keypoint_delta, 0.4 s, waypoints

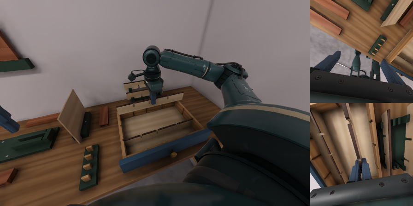R -10 307 403, 0 100 1, -36 -1 93, 5. L -341 168 99, 0 100 0, 78 0 63, 110. Base. Camera 439, 0 62 78, 100 0 0

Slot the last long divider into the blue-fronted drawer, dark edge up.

R511520467497500502501500493 L501500501499500500499500500 B501500500
